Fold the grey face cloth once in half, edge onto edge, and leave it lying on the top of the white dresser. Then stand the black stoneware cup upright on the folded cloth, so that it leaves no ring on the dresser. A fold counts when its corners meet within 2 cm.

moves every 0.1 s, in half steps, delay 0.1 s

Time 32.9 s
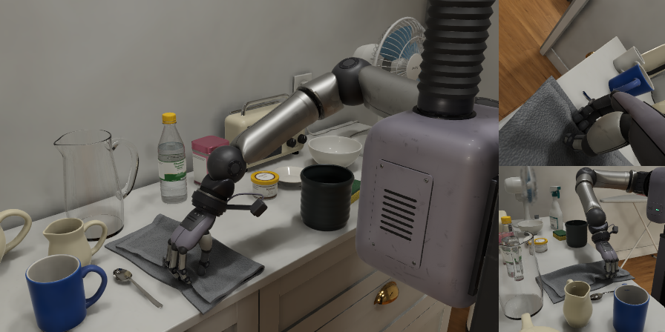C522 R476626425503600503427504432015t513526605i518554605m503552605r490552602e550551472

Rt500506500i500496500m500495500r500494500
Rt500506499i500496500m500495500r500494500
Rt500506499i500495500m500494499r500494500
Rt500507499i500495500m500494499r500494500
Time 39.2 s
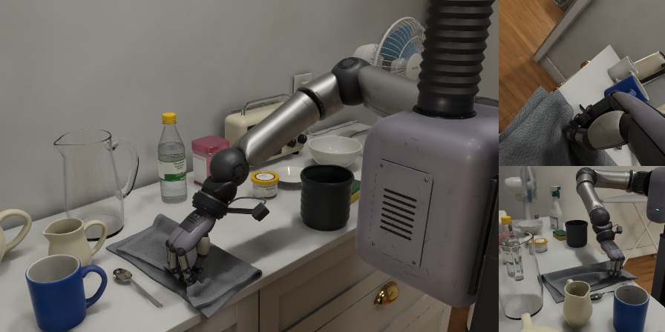C522 R476624419497600497428495431000t514531605i518544606m502541606r490538602e551551473

R514466500492490506500
R520474491495484503500
R524492482500480500500
R518510480503482498500
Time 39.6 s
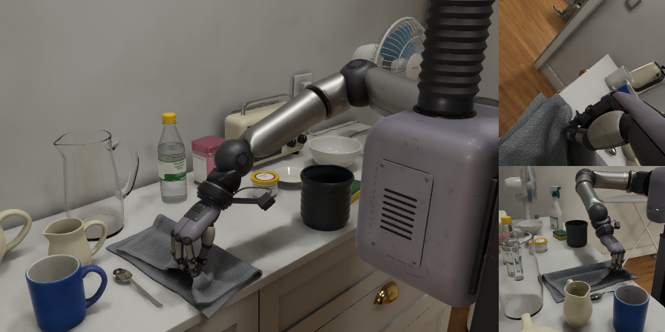C522 R479620418495600494433492426000t514531605i518544606m502541606r490538602e555552475

R508522487507490496500
R503522493507496496500
R499518496
R498510497503500498500
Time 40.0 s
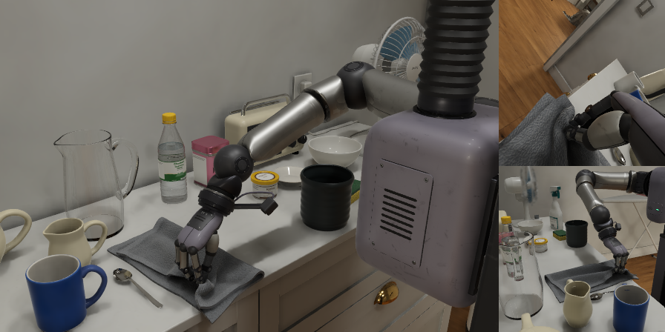C522 R480623417497600496437496423000t514531605i518544606m502540606r490538602e552553474

hold
hold
hold
R494500502502506499500
R488502503502512499500e492496496
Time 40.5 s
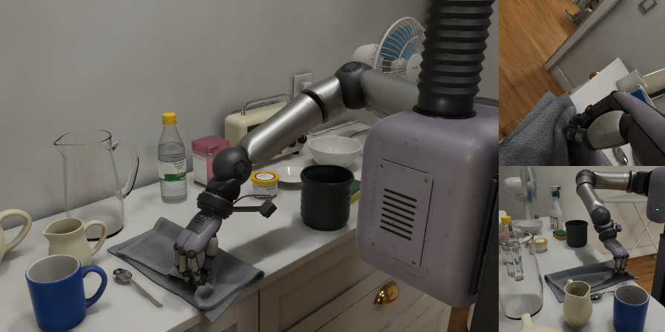C522 R479624417498600497436497423000t514531605i518544606m502540606r490538602e552553473

R482502505502518499500
R482502505502518499500
R486502505502514499500
hold
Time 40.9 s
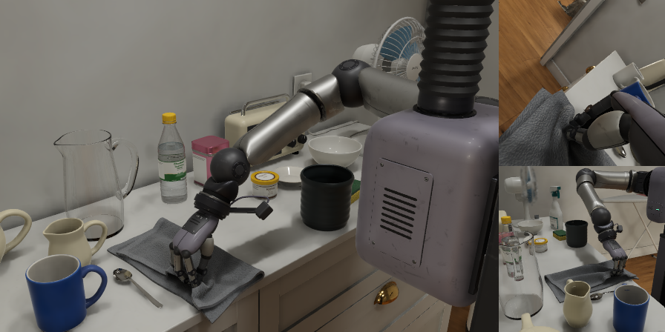C522 R477624418498600498430498429000t514531605i518544606m502540606r490538602e550551472

hold
hold
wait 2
Rt503534482i498480490m502491494r499504501
Rt500513494i499498497m501507499r499513502
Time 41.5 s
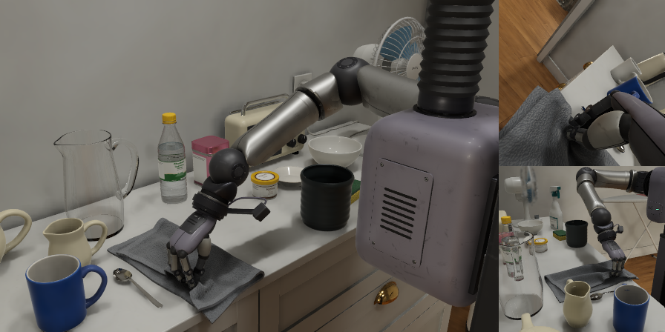C522 R476625418499600499428498431000t514531605i518544606m502540606r490538602e549551472

Rt499488499i500519500m500521500r498526501
Rt499480500i500520500m501522500r499526501
Rt499475500i500522499m502519499r501517499
Rt500485500i500512499m501512499r502508499
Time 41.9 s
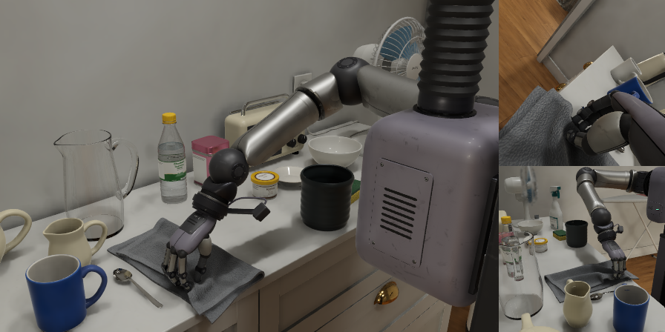C522 R476625418499600499428498430028t513520605i518561606m503560606r488563604e549551472

Rt500495499i500505499m500506499
hold
Rt500501500i500499500
hold
R501494497
R501488497
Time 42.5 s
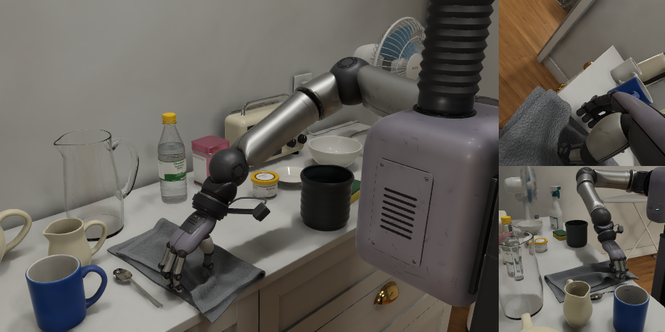C522 R476625418499600499428498430045t512511604i518568605m503568605r490568603e549551472

R500476500502504499500
R499464503502508499500
R495456511502516499500
R490454521502524499500
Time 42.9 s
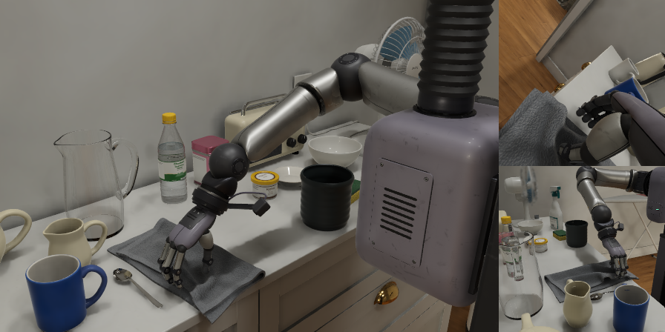C522 R476621419499600499426499432045t512511604i518568605m503568605r490568603e550546472

R485460532502534499500
R483468538502538499500e510456493
R483476538502538499500
R484482537500534500500
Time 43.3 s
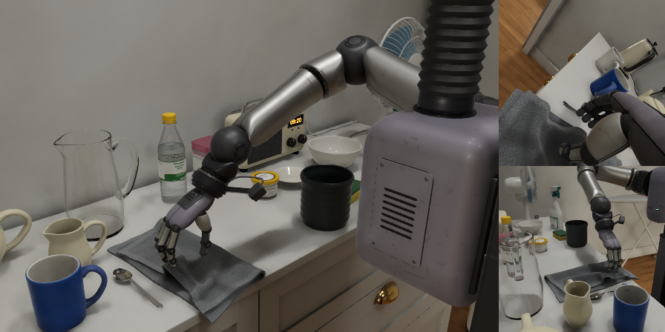C522 R474614424500600500415500447045t512511604i518568605m503568605r490568603e552538470

R489486529500526500500
R492490520500520500500
R493492512502512499500
hold
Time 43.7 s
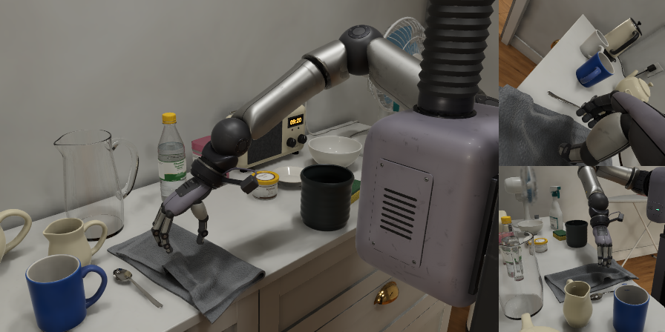C522 R472612429500600500408500461045t512511604i518568605m503568605r490568603e552535469

hold
hold
R500500500500502500500
R495502503500506500500
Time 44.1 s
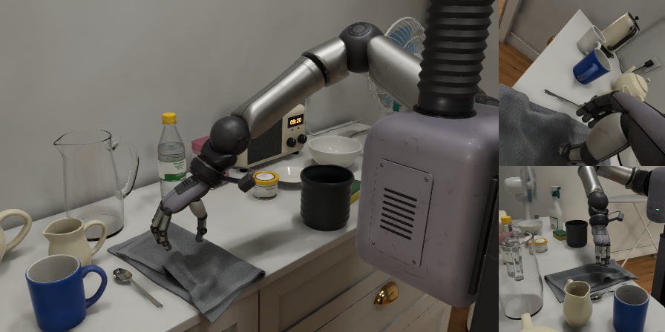C522 R472612430500600500407501463045t512511604i518568605m503568605r490568603e552535469

R488506511500512500500
R477512523498522501500
R468518534499532503500
R459524542499540503500
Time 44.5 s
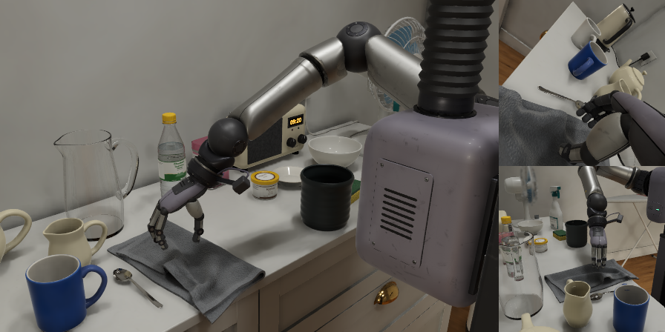C522 R468614434500600500403500476045t512511604i518568605m503568605r490568603e550534468

R455528545499544503500
R458534541498542501500
R464540536501538502500e472538495
R477544523501528502500
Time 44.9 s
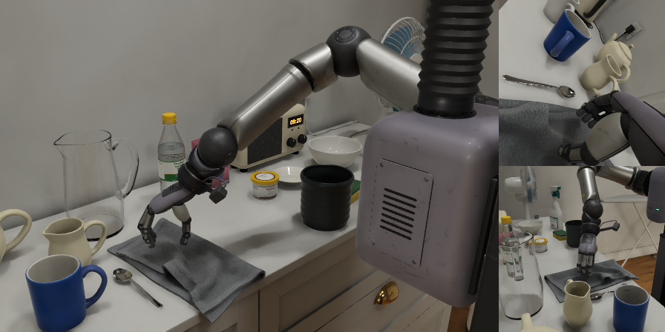C522 R462619440499600499400499497045t512511604i518568605m503568605r490568603e545537466

R487544513501518502500
R495536503500510500500
R500528500
hold
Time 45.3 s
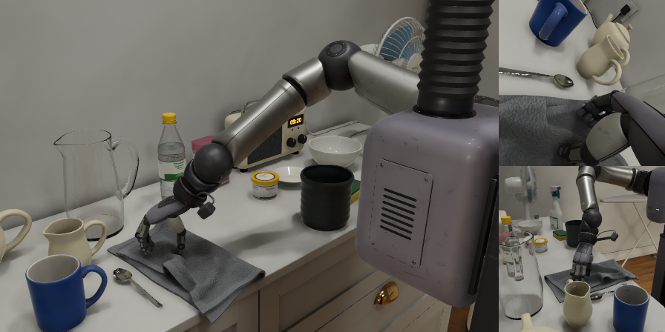C522 R460626442499600500400499505045t512511604i518568605m503568605r490568603e543543466

hold
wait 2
R503500505500502500500m500499500
R509500513m500499501
R518500527500504500500
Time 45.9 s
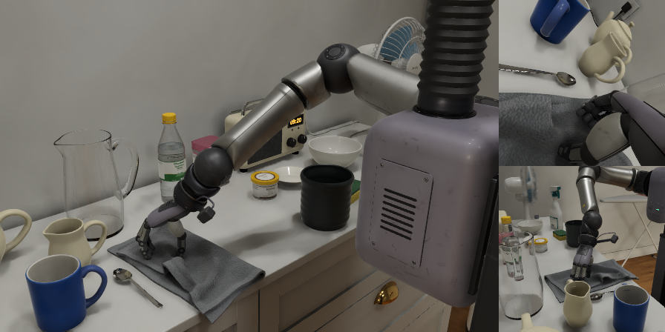C522 R460627442499600500400499506044t513511604i518568605m503568605r490568603e543544467

R527500537501504502500t500500501
R535500549501506502500
R541500557500506500500
R544500562502506499500
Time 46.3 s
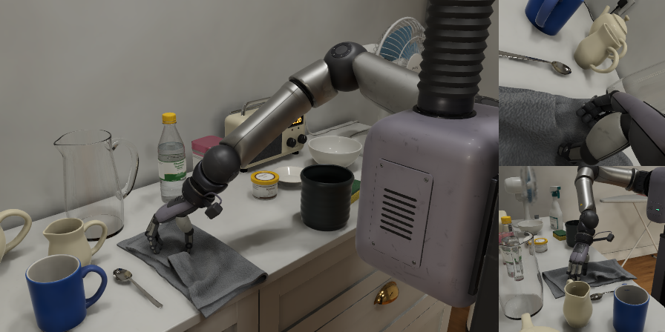C522 R465627449498600500400498509044t513511605i518568605m503568606r490568603e549543470

R544500562502508499500
R542500559
R536502553500506500500t500499499
R528500541
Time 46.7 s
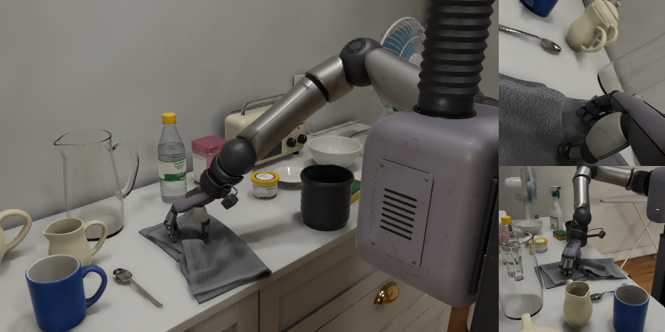C522 R472627459499600501401498512044t513512605i518568605m503568606r490568603e557541474

R519502528500504500500
R512500514t499499500m501500500
R506500506t499499500
hold
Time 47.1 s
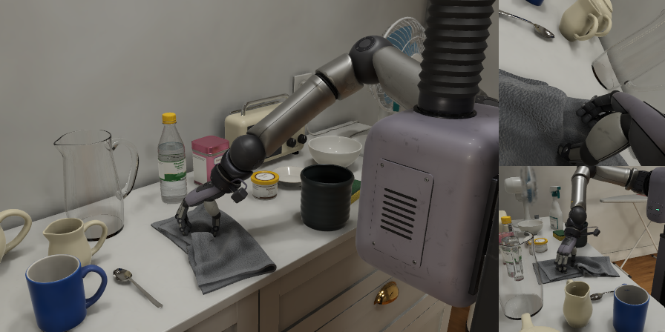C522 R475627464498600500401498514044t513511604i518568605m504568606r490568603e560541475

R500500500m500500499
hold
hold
R499490498500502500500
R498476501499506498500
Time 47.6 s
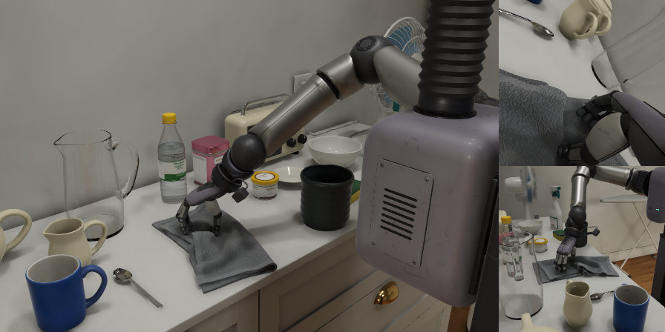C522 R476627464498600500401498515045t513511604i518568605m504568605r490568603e560541475

R493456504499514498500
R486446507501522497500
R474454515501532497500
R464472522499542496500t500501500
